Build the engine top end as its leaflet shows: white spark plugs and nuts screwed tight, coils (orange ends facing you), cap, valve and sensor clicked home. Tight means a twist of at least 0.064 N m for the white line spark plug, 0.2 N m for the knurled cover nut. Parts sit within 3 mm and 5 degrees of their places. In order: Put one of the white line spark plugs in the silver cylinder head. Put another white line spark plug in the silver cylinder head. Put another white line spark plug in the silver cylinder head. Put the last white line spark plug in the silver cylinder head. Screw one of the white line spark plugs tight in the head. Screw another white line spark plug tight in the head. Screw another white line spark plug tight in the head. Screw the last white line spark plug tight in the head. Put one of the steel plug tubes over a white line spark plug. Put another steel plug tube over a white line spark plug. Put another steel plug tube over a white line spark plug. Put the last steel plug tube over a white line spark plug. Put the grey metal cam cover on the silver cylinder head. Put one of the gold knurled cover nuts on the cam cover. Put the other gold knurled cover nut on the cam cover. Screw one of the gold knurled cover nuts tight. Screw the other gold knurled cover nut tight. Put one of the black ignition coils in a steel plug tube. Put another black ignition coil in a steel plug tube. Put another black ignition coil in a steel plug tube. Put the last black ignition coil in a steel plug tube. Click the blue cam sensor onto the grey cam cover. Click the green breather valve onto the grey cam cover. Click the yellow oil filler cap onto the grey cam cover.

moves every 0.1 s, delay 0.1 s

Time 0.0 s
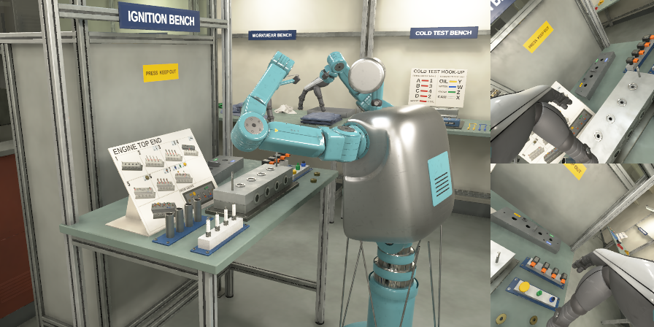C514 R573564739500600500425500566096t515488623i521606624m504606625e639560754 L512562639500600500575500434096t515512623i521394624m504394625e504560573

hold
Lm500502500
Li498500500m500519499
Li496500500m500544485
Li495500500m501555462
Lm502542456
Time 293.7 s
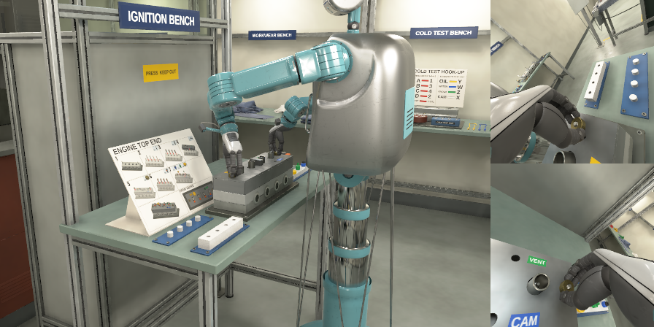C514 R534605709500600500451500587019t515530624i524563625m506563625e597554739 L490605627500600500458500591020t516473624i523438625m506438625e486531587

R499500500500499500500t501503500i500498500m500499500 L500500499500497500500t500497499i500502499
R499500500500494500500t500499500i501500500m500501500 L500500499500493500500t500501500i499500500m500499500
R499500499500478500500t500499500i500501500e513484514 L500501499500477500500t500501500i499499500e499501493
R499501499500460500500t500499500i500502500m500502500 L500501500500459501500t501501500i500497500m500497500
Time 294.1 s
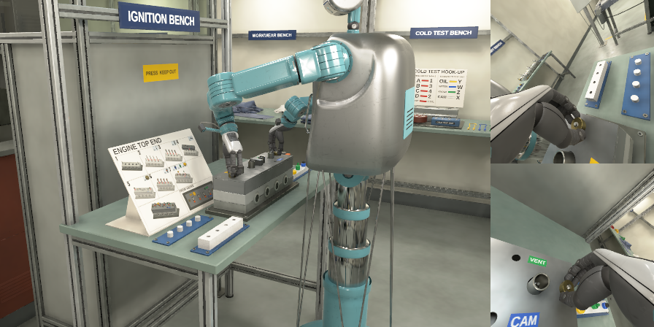C514 R534605709500600500448500585020t515528625i524564625m506563626e598554740 L490605627500600500454500589021t515474624i523438625m506438625e486531587

R500501500500451500500t500498500i500503500m500502500 L500500500500449501500t501501500i500497500m500497500
R501500500500448500500t500497500i500504500m500504500 L500500500500447500500t501502500i500497500m500497500
R501500500499448500500t499497499e525465518 L500500501500447499500t500501500i500496500m500497500e500503465
R501500500499448500500 L500500501501448500500t499500500m500497500
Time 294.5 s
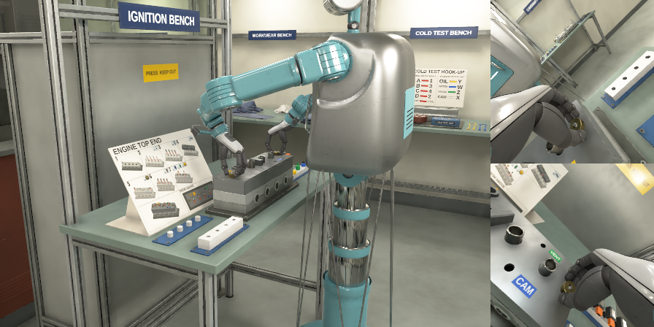C514 R533605708500600501406500535026t515526625i524566625m506567626e609542749 L490605627499600499409500541026t516476625i523435625m506435625e485534578

R501500500499452500500t500499500i500501500 L500500500501452500500t499499500i501498500
R501500500499457500500i500501500 L500500500501456500500i501499500m501498500
R500500500499461500500t500501500e485472506 L500500501501460500500e506497465
R500500501499466500500 L500499501501465500500
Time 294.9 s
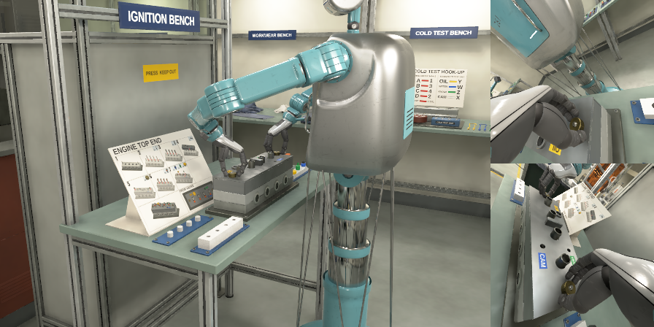C514 R534605708501600501406501466030t515524624i524569625m506568625e612530753 L490605627500600499404499471029t515476625i524432625m506432625e487534561

R499500502500469500500 L500500500501469500500
R499500501500469500500 L500500500500469500500
R500500500500465500500m501501500e486510496 L500500500500465500500
R500500499499460500500 L500500500500460500500
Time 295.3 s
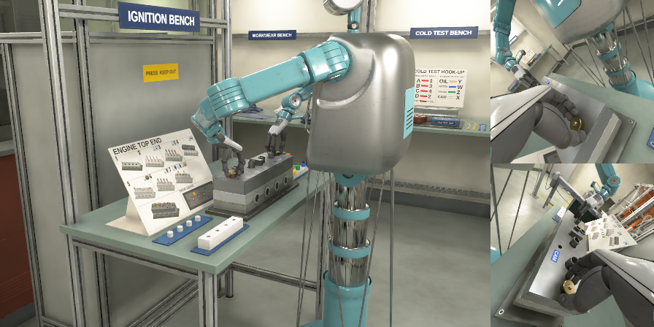C514 R534605709500600501432501426029t515525624i524569625m506568625e605523754 L490605627500600499430499429029t515475625i524431625m507431625e490533549

R501499499499458500500 L500500500501458500500
R500499499500459500500 L501500500501459500500
R500500499500461499500m500501500 L502500500501461500500e514510481
R500501500500460499500 L501500501501460500500e520526484
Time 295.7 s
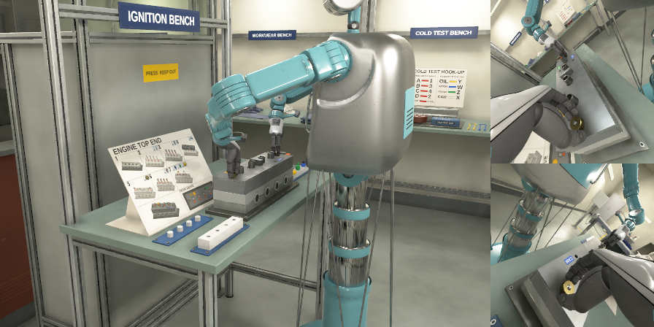C514 R534605709499600500485500401029t515525624i524569625m507569625e596528751 L490605627500600499482499402029t515475625i524431625m507431625e494530539

R500500501501458500500 L499500500500458500500e523534488
R500500500501455500500 L498500500500455500500
R500500500501452500500 L498500500500450501500
R500500501501459500500 L498500501500447501500
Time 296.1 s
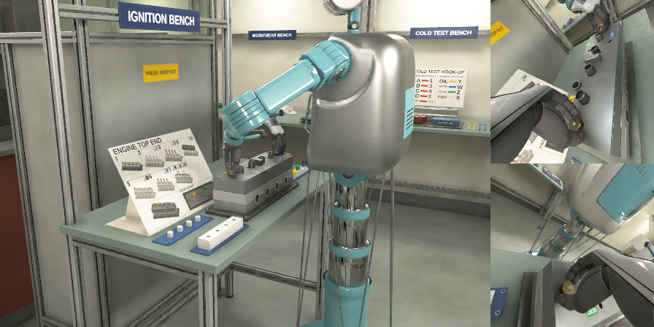C514 R534605708500600499545500411030t515524624i524569625m507569625e582530746 L490605627501600499542499409029t515475625i524431625m507431625e502542534

R500500501501478500500 L498500501500447501500
L499500500500457501500
L500499500499476501500
hold
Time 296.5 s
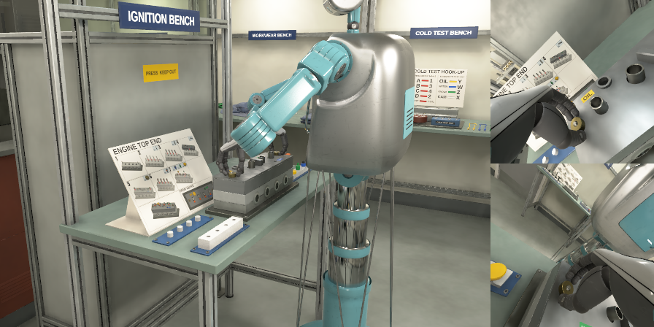C514 R534605709500600499575500434030t515524624i524569625m507569625e575530741 L489605628500600501591500459029t515475625i524431625m507431625e506557543

L500501499
hold
Rt500505500i500495500m500495500 Lt500494500i500504500m500504500
hold
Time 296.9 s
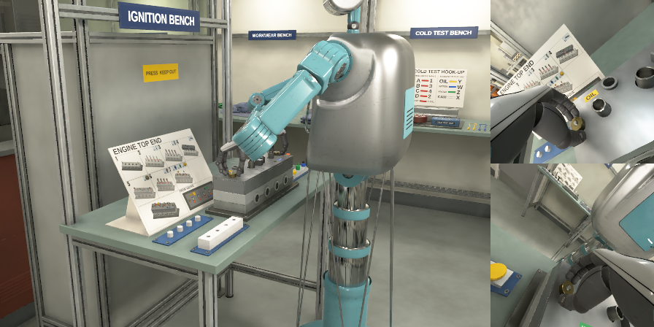C514 R534605709500600500575500433030t515524624i524569625m507569625e574530741 L490605627500600500594500465029t515475625i524431625m507431625e507559545

Rt500499500i500495500m500495500 Li500505500m500504500
R500500500i500495500m500495500 Lt500500499i500505500m500504500
Ri500495500m500495500 Li499500500m500504500
Ri500495500m500495500 Lt500497499i499501499m499500500
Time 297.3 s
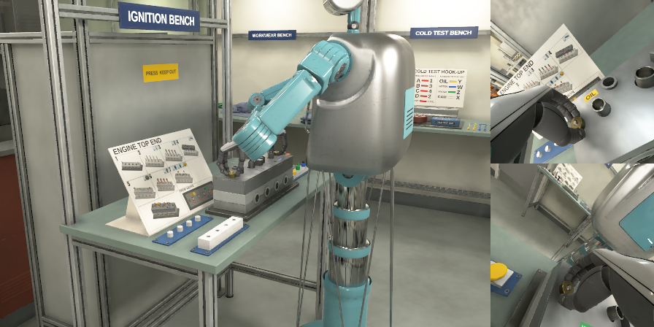C514 R534605709500600500575500433024t515524624i524563625m506563625e574530741 L490605627500600500594500465022t515472625i524435626m507435625e507559545

Rt500501500i500499500m500499500 Lt500493499i499503499m499500499
Rt500506499i499498499m500498499 Lt501491499i500504499m500501499
Rt501510498i499497498m500496497 Lm500503499
Rt501511498i499495498m499495497 Li500505499
R500500500500510500500e504497504 L499500500500511500500i499505499
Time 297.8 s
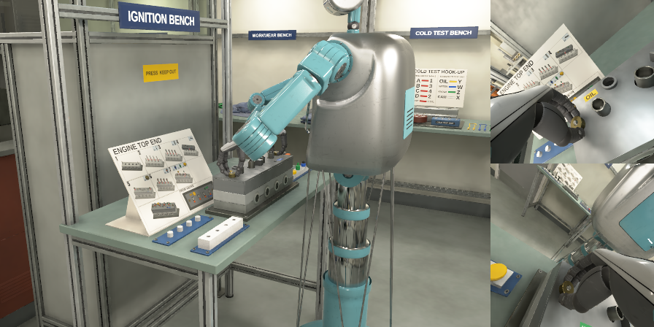C514 R534605709500600500575500433020t515526624i524561625m507561625e574530741 L490605627500600499594500465020t515470624i524435625m506436625e507559545

R499500500500531500500i499494499m499494498 L499501501500532500500
R499500500500548500500t500506499i499496499m500496499 L500501500500549500500t500492498e489462470
R499501500500554500500t500506499m500495499 L501501500500555499500t500491497
R499501500500552500500t500508498m500495498e542496518 L501501500500553499500t500490497i499505498
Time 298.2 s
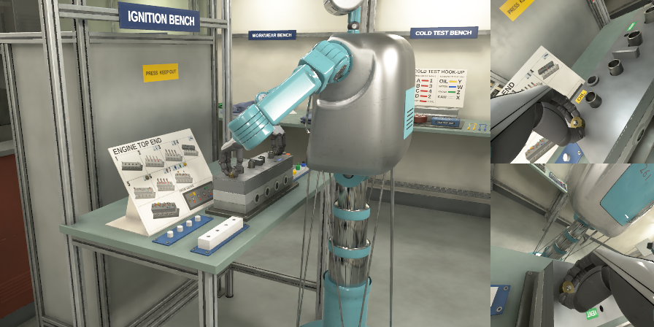C514 R534605708500600501534501406020t515526624i524560625m506561625e582530746 L490605627500600499565499424019t515470624i524435626m506436625e504550538

R499500501500546501500t501509498i499495499m500494498 L501501500501547499500i499506498m500503498e486469496
R500500501499542501500t501510498 L500501500501542499500m500504499
R500501501499539501500 L500501500500539499500
R500501501500538500500i499495498 L500500500500538500500
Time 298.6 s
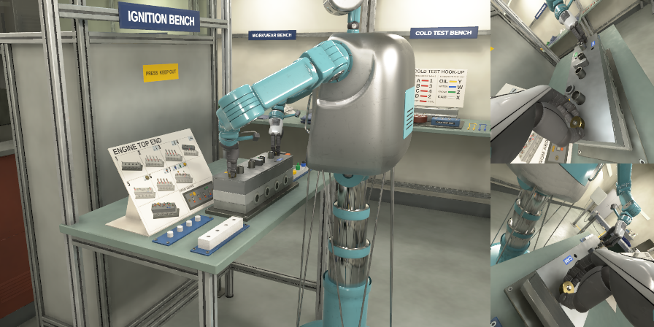C514 R534605708500600500468500405019t514527624i524560626m506561626e598528752 L490605627500600499503499400019t515470624i524436625m506436625e498537535

R500501501501537500500t502509498 L501501500500537500500
R500501501500536500500 L501501500500536499500
R500501501500534500500e519506501 L501500500500536499500
R500501501500533500500e522519497 L502500500500535499500
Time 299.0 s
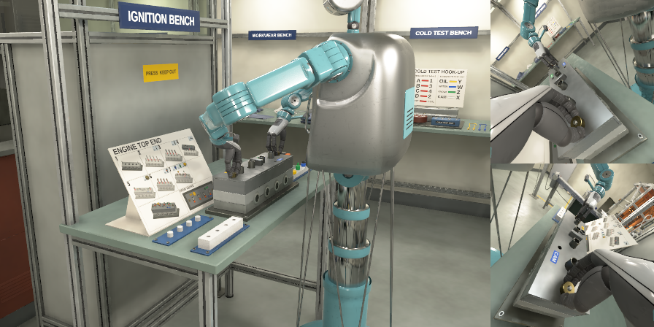C514 R534605708501600500424501435019t513527624i524559625m507562626e607525754 L489605627500600500452500413019t517469624i524435625m505437625e494535542

R500501501500536501500e523529493 L502501499500537500500t496491498
R500501501501542501500t505509498i499498499m499492496e521537488 L502501499499542500500
R500501502501544500500 L500501500499547500500
R499500504500530501500 L499501501500552500500t495491498i500503500m501504498
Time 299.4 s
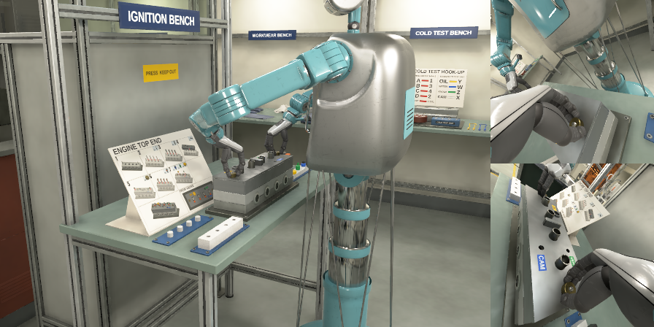C514 R534605707501600500401501484017t514528624i524558624m506564626e616536751 L490605627500600500412500453018t518469624i523438624m506436625e490537553

Rm500490496 L499501502500551501500t493492497i500501500m501506497
L500500504500533501500
Ri500497499 L500500504500513500500
Rm499491497
